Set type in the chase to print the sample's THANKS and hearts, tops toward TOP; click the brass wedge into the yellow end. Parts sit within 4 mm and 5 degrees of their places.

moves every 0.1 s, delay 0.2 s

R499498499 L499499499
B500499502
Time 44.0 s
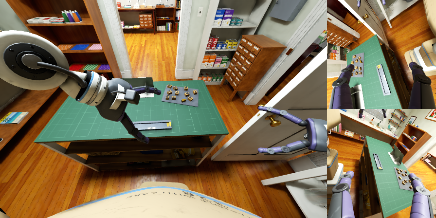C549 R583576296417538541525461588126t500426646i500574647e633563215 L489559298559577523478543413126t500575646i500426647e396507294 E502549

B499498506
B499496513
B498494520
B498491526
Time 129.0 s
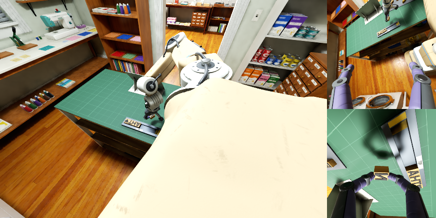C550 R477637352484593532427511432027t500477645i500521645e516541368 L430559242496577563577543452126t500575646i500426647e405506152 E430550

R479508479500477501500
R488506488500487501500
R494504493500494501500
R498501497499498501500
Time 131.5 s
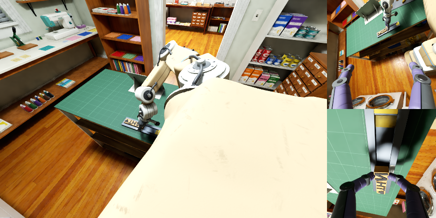C550 R464645341471593524464513407027t500477645i500521645e508548366 L430559242496577563576543452126t500575646i500426647e405506152 E430550

R499501497
R500500496499500500500
R500500498496500501500
R501501500493500502500
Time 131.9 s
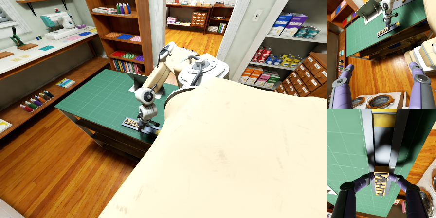C550 R463646340471593524465513407027t500477645i500521645e508549365 L430559242496577563576543452126t500575646i500426647e405506152 E430550

R501501501492500503500
R500502502493500503500
R499502501496500502500
R500501500
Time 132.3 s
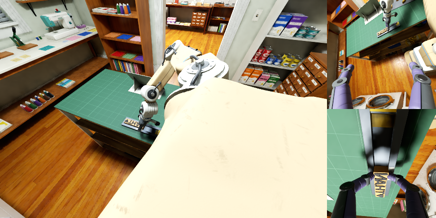C550 R463647341468594515464503407027t500477645i500520645e514548366 L430558242496577563576543452126t500575646i500426647e405506152 E430550

R501500500500500501500
hold
hold
hold
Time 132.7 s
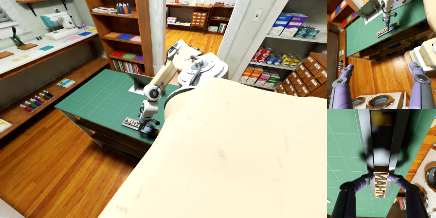C550 R463648341467593513464500407027t500477645i500521645e517548367 L430559242496577563576543452126t500575646i500426647e405506152 E430550

Rt500516495i500477491
Rt500503499i500496499
Rt500498500i500501500
Rt500496500i500503500
Rt500495500i500506500
Rt500494500i500507500
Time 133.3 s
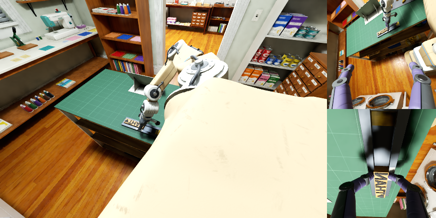C550 R463648341467593513464500407031t500475646i500522646e517548367 L430559242496577563576543452126t500575646i500426647e405506152 E430550

Rt500494501i500508501
Rt500495501i500507501
R500498499i500506502
R500495499t500499500
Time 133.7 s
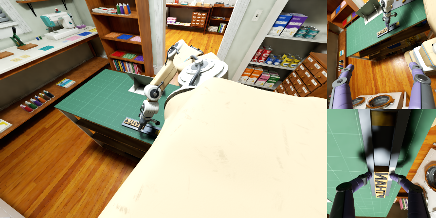C550 R463648341467593513464500407042t500470646i500528646e517548367 L430559242496577563576543452126t500575646i500426647e405506152 E430550

R501489499t500502500i500504501
R503481501500501500500i500499500
R507477505500503500500t500502500
R514476513501507499500i500497500
